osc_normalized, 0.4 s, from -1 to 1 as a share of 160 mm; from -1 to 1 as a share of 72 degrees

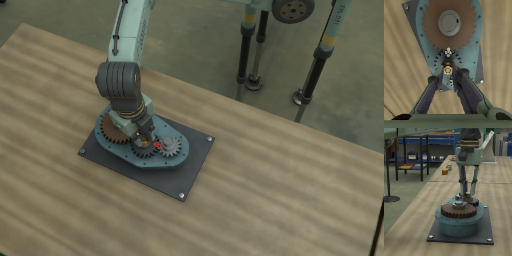R 722 -221 118, 0 0 -100, -95 32 0, 19. Camera 1023 90 939, -40 -22 -89, -39 92 -6

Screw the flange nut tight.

[-0.005, 0.003, -0.002, 0.000, -0.001, -0.694, 0.82]
